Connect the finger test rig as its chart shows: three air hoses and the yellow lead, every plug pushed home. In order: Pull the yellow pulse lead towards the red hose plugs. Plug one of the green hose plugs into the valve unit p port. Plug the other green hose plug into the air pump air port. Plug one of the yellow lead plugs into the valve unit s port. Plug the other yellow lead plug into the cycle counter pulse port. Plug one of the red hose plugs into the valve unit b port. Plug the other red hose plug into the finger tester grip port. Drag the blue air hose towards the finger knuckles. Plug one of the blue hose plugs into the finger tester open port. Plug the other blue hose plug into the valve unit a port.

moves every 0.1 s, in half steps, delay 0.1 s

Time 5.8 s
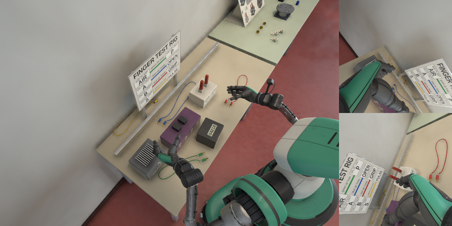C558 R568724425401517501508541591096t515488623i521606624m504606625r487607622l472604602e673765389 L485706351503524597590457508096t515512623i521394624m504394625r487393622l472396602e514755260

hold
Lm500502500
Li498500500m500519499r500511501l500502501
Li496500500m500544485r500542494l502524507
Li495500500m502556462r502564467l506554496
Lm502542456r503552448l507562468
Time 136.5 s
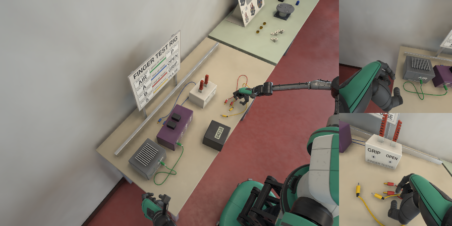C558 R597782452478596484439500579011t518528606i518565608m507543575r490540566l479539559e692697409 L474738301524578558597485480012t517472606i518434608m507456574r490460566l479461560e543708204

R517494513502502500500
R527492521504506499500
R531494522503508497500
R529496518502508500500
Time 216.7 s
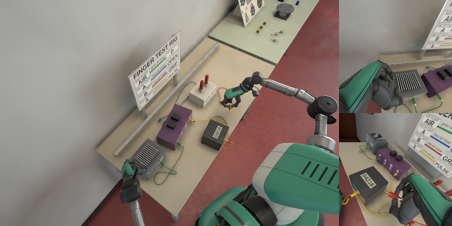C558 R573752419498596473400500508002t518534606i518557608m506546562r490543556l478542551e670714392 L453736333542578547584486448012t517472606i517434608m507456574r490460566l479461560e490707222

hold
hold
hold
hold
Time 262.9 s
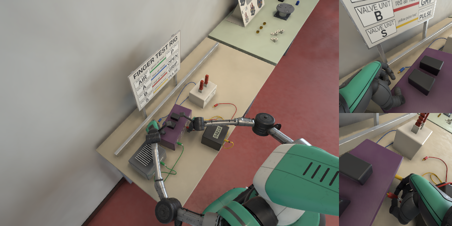C558 R515788406465593489541526588001t518534607i519556609m506544565r490541557l479540552e607739386 L473776400535591523555500416013t521473603i517434608m507456574r490460566l479461560e485747287

R493502506t503526482m500501498r499501499
R489500505500500500500
R485498505504500499500i506474479m500501499r500501499l500501499
R483498506507500496500
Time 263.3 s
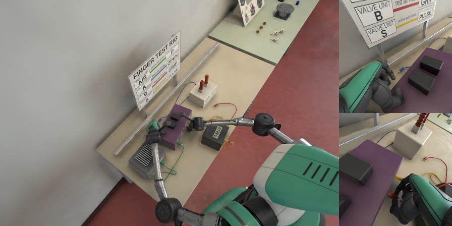C558 R515788406466593490541524588001t516535607i518556610m506545563r490542557l478541551e606739386 L473776400534591523555500416013t521473603i517434608m507456574r490460566l479461560e485747287

R481496506513500493500
R479498507519500492500
R479498507525500491500
R479498507526498488500
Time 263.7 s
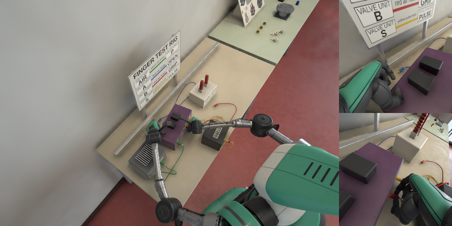C558 R514788407471596502543511590001t513535606i518557610m506545563r490542556l478541551e602738384 L473776400534591523555500416012t520473603i517434608m507456574r490460566l479461560e485747287

R479498507528498488500 Lt498508502
R479498507528498488500
R477500507528498488500 Lt499508502
R479500507526500488500
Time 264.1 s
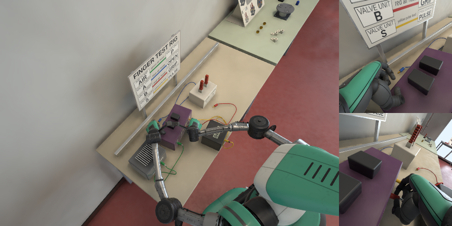C558 R514788407480596520542490590000t512536606i518557610m506545563r490542556l478541551e596737380 L473776400534591523555500416012t520472603i517434608m507456574r490460566l479461560e485747287

R479500507525500491500
R481500506523498491500
hold
R483498508505498497500
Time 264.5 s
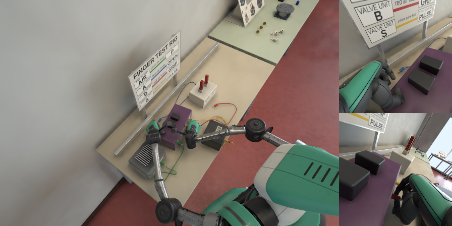C558 R513788408486593534541475587000t511536606i518557610m506545563r490542556l478541551e593737377 L473776400534591523555500416012t521472603i517434608m507456574r490460566l479461560e485747287

hold
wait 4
R484500503
R486502501498498500500
R484504501491498504500e498492502
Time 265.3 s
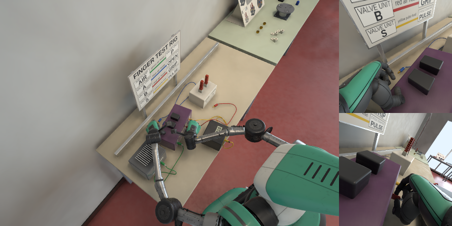C558 R513788408486593534541474587000t511536606i518557610m506545563r490542556l478541551e593737377 L473776400534591523555500416012t521473603i517434608m507456574r490460566l479461560e485747287

R482504500481498508500
R482504502478498511500
R482504502476498511500
R482504502475498509500
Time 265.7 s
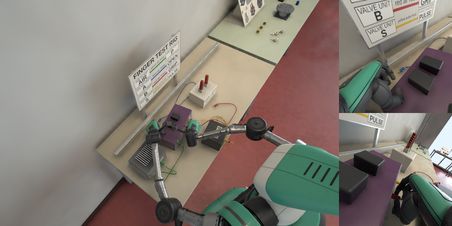C558 R513788407482595526543484589000t512536606i518557610m506545563r490542556l478541551e595736379 L473776400534591523555500416013t521473603i517434608m507456574r490460566l479461560e485747287

R482504502477496509500
R482504502478496511500
R484502501478496511500 Lt499508502
R485502499485498507500
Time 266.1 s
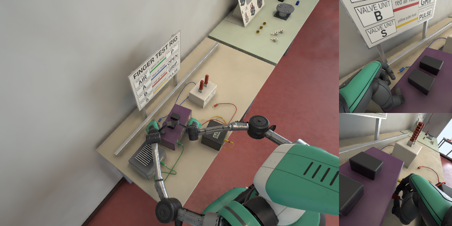C558 R512788407474596509543503590000t513536606i518557610m506545563r490542556l478541551e599737382 L473776400534591523555500416013t521473603i517434608m507456574r490460566l479461560e484747287

R487502499
R487502499498498500500 Lt498507502
hold
hold
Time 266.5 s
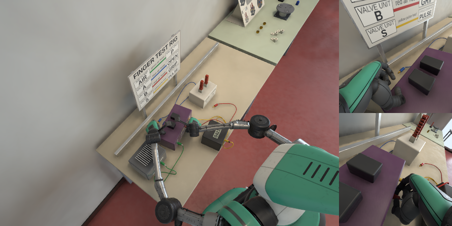C558 R512788407472596505543508590000t513536606i518557610m506545563r490542556l478541551e599737382 L473776400535591523555500416013t521473603i517434608m507456574r490460566l479461560e484747287

hold
hold
Lt497507502
hold
hold
hold
hold
hold
hold
hold
hold
hold
hold
hold
hold
hold
hold
Lt497507502
hold
hold
hold
hold
hold
hold
hold
hold
hold
hold
hold
hold
hold
hold
Lt498507502
hold
hold
hold
hold
hold
hold
Rt506524483r499501500
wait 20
R494502499500498500500t505519488i505478485 L502520500500500500500
R500502500500500500500t502507497i502491496 L499502496500498500500
R502502502t500499500i500501500 L495490487502494500500
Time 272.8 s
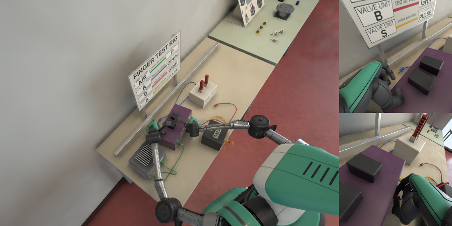C558 R512788407472596505543508590000t513535606i518557610m506545563r490543556l478541551e599737382 L473776400535591523555500416013t521473603i517434608m507456574r490460566l479461560e484747287

R500502500t500499500 L490478472506488499500
Rt500498500i499502500 L482464447507484494500t498498500
R500500500t500498500i499502500 L473458422506480490500t499493500
R504490499t501494500i499507499m500499502r500499501l500499501 L464454401504478489500t499493500
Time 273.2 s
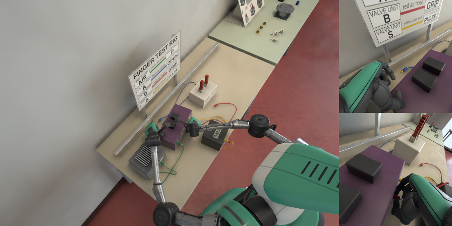C558 R512788407472596505544508590004t513533607i518559610m506545563r490543556l478541551e600737383 L470770393535589529563501422018t518478605i517434608m507456574r490460566l479461560e481746275

R505476497t503490501i499510498m500499505r500498504l501498503 L460448390503476487500
R511456495500498500500t504494500i500506498m500498507r500499503l501498505 L461440386503476485500t500498501
R516444497500494500500t503500500m500499507r500499507l501499503e516472517 L461438388502478483500
R518432500502478502500t502503499i500499499m500500506l500500502e537466529 L462432392502480481500
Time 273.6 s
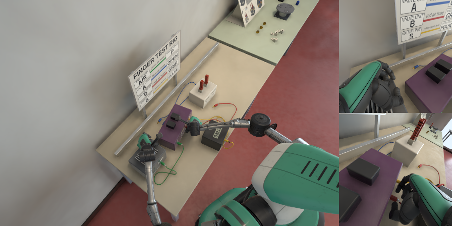C558 R514782407472596505543508590015t516525607i517567608m506543569r490541560l479539554e603734385 L461759371536585538575497434012t518472606i517434608m507456574r490460566l479461560e479738252

R518426506503458503500l500501503 L463428396504480483500
R517430511503442505500m500501503r500500502 L467426407503482485500
R514438515501436506500i500499500r500500502l500500503 L472428420501486485500
R512446516501438506500m500500501 L479438441502492489500
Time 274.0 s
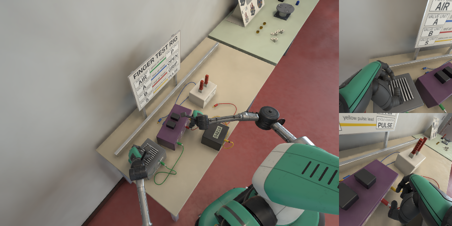C558 R517767408469595497512507599012t517528606i517566608m506544574r490541565l478540558e616729393 L454744351539580545583490445012t518472606i517434608m507456574r490460566l479461560e481723235

R509452514501446506500 L485454458501494494500
R506458509499466504500l501500501e536484513 L493476479
R508462507498486502500e518480508 L496492493500500498500
R505476505
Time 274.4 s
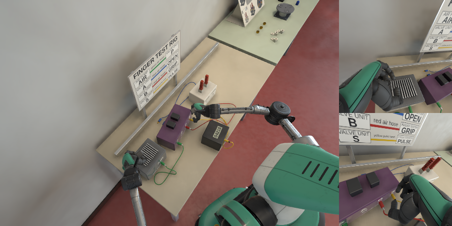C558 R519757410468594487480506598012t517528606i517566608m506544574r490541566l478539559e624726396 L452736344541578547585487448012t518472606i517434608m507456574r490460566l479461560e483719231

L500500500
R500498500500500500500
hold
L500500500
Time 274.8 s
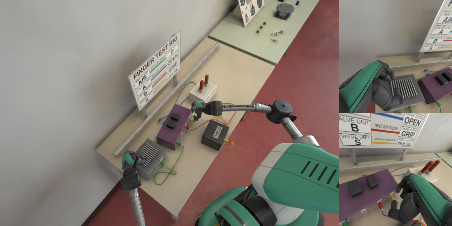C558 R519755411468594487480506598011t517528606i517566608m506544574r490541566l479539559e624725396 L452736344541578547584487448012t518472606i517434608m507456574r490460566l479461560e483719231

hold
R500502498
R502500498
hold
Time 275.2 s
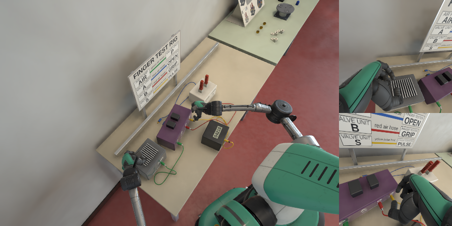C558 R519755410468594487480506598011t517528606i517566608m506544574r490541566l479539559e624725396 L451736344541578547584486448012t518472606i517434608m507456574r490460566l479461560e483719231

R502498498
hold
hold
B501499498
B506496491
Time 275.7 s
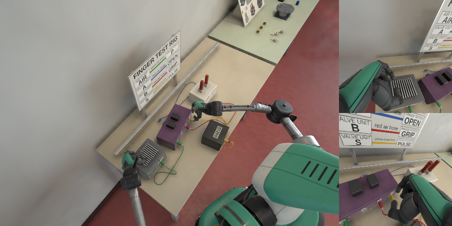C558 R519755410468594487480506598012t517528606i517566608m506544574r490541566l479539559e625725396 L452736344541578547584486448012t518472606i517434608m507456574r490460566l479461560e483719232

B514490480
B522483469
R503506512 B527477461
B531474455
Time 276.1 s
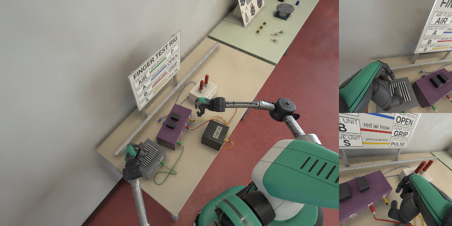C558 R528755423467594490486506599012t517528606i517566608m506544574r490541566l479539559e635725404 L456736361545578544581487443012t518472606i517434608m507456574r490460566l479461560e480719252

B533473452
B532474452
B529477457
B524481465
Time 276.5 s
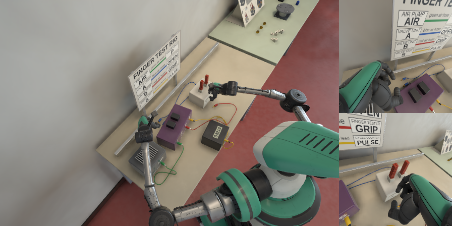C558 R551755450466594494500507600012t517528606i517566608m506544574r490541566l479539559e653725416 L471736398550578537572486432012t518472606i517434608m507456574r490460566l479461560e480719285

B518486475
B509493486
hold
hold
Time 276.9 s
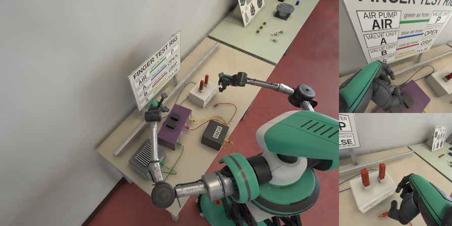C558 R563756461466594495506507600012t517528606i517566608m506544574r490541566l479539559e660725419 L480736415552578534568486428012t518472606i517434608m507456574r490460566l479461560e480719297

hold
hold
hold
hold
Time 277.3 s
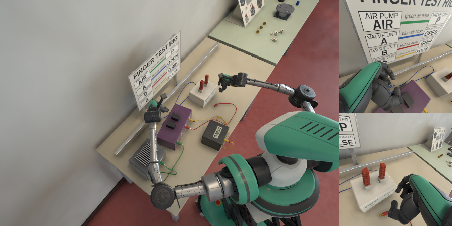C558 R562755460466594496506507600012t517528606i517566608m506544574r490541566l479539559e660725419 L479736414552578534568486428012t518472606i517434608m507456574r490460566l479461560e480719297

hold
R503510497500494500500
R510526500502484502500
R521542504502472502500
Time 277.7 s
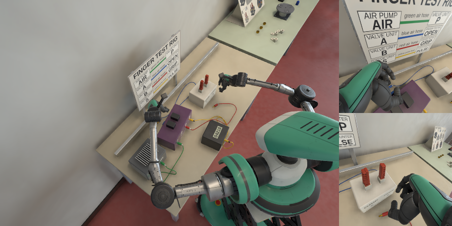C558 R562756459466594495503506600012t517528606i517566608m506544574r490541566l479539559e662727419 L479736413552578535568487428012t518472606i517434608m507456574r490460566l479461560e480719297

R526550505503462503500
R528558504503450505500
R527564502506444507500
R525566503504446507500
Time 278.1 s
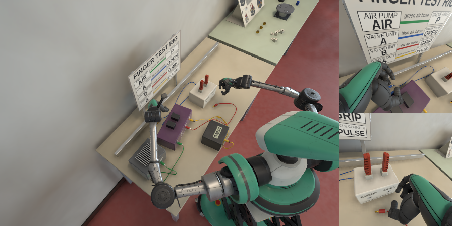C558 R567767460466593487473504596011t517528606i517566608m506544574r490541566l479539559e673734416 L479736413552578535568486428012t518472606i517434608m507456574r490460566l479461560e480719297

R519562504503454505500e532522487
R513552503501466504500e517514492
R506540501501478504500
R502522500500490502500
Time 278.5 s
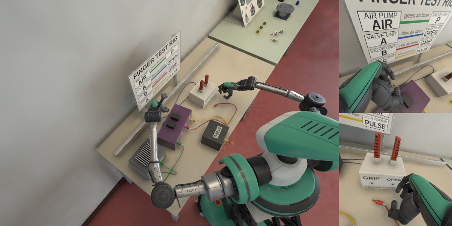C558 R571779460468592479446500584011t517528606i517566608m506544574r490541566l479539559e678738414 L479736413552578534568486428012t518472606i517434608m507456574r490460566l479461560e480719297

hold
hold
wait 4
R502498502
hold
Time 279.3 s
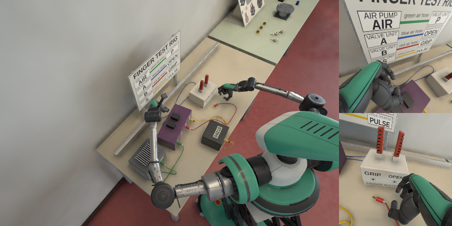C558 R571781460468592478444500583011t517528606i517566608m506544574r490541566l479539559e678738414 L479736413552578535568486428012t518472606i517434608m507456574r490460566l479461560e480719297

hold
hold
R497516497
R493534495
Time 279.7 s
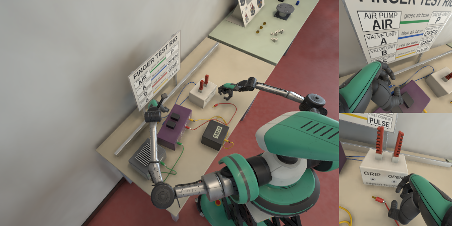C558 R571782460468592479444500583011t517528606i517566608m506544574r490541566l479539559e678738414 L479736413552578535568486428012t518472606i517434608m507456574r490460566l479461560e480719297

R486554491
R481564488
R473562481500498500500
R471546482
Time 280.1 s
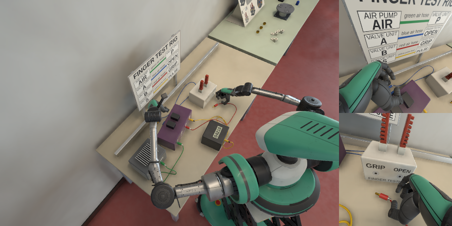C558 R567794458468592478444500583012t517528606i517566608m506544574r490541566l479539559e674744413 L479736413552578534568486428012t518472606i517434608m507456574r490460566l479461560e480719297

R474520483500498500500
R483500487
R490492494
R497494497
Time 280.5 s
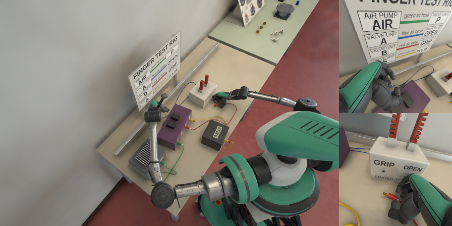C558 R563796455468592477443500582012t517528606i517566608m506544574r490541566l479539559e671745413 L479736413552578535568486428012t518472606i517434608m507456574r490460566l479461560e480719297

hold
hold
R500500500
R500504502500498500500
R500508502500496500500
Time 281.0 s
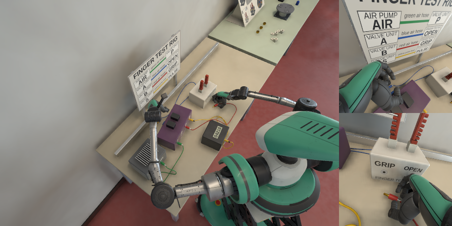C558 R563796455468592477442500582012t517528606i517566608m506544574r490541566l479539559e671745413 L479736413552578535568486428012t518472606i517434608m507456574r490460566l479461560e480719297

R500512502500496500500
R500512500
R500512500
R500512500e500498500
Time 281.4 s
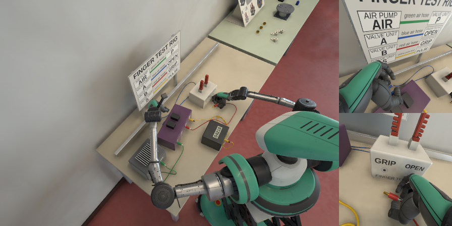C558 R563798455469592477441500581011t517528606i517566608m506544574r490541566l479539559e671746413 L479736413552578534568486428012t518472606i517434608m507456574r490460566l479461560e480719297

R500500500
R502498500t500500501
hold
hold
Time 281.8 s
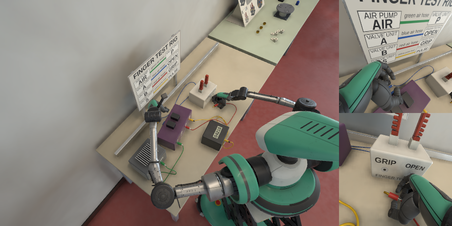C558 R563798455469592477441500581011t518528606i517566608m506544574r490541566l479539559e671745413 L479736413552578534568486428012t518472606i517434608m507456574r490460566l479461560e480719297

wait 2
Rt500502500i500498500
Rt500505500i501495500
hold
Ri501495500
Rt500502500i500495500
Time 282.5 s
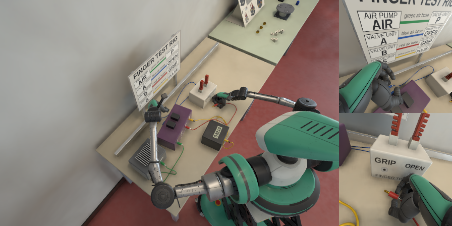C558 R563798455469592477441500581005t518533607i518561608m506544574r490541566l479539559e671745413 L479736413552578535568486428012t518472606i517434608m507456574r490460566l479461560e480719297

Ri500495500
Rt500498499i500499499
R500502500t500502498i501497497m500500498r500500498l500500499
Rt500506496i501494496m500500497r500500497l500500497
